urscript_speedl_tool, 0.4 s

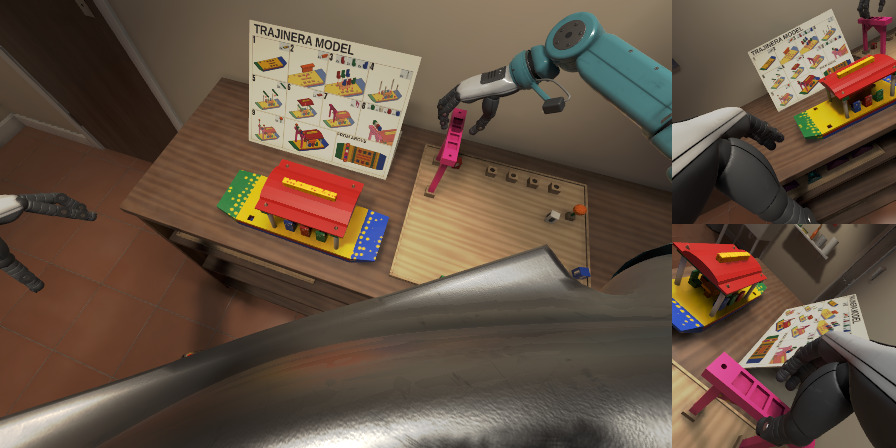R 269 480 485, -2 100 1, -94 -2 33, 45, tips 15 17 125, 21 77 126, 4 77 125. L -415 417 173, 29 96 -8, -27 0 -96, 96, tips 15 12 123, 21 -106 124, 4 -106 125. Base. Head -17 63. Camera 680, 0 89 45, 100 0 0

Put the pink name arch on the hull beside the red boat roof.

speedl(in_tool([0.002, 0.004, 0.032, 0.00, 0.00, 0.00]), a=5) # right
rq_move(135) # right
set_thumb([0.000, 0.000, 0.000]) # right
set_index([0.000, 0.000, 0.000]) # right
set_middle([0.000, 0.000, 0.000]) # right
speedl(in_tool([0.000, 0.000, 0.000, 0.00, 0.00, 0.00]), a=5) # left
rq_move(0) # left
set_thumb([0.000, 0.000, 0.000]) # left
set_index([0.000, 0.000, 0.000]) # left
set_middle([0.000, 0.000, 0.000]) # left
set_base([0.000, 0.000, 0.000])
set_head([0.00, 0.00])
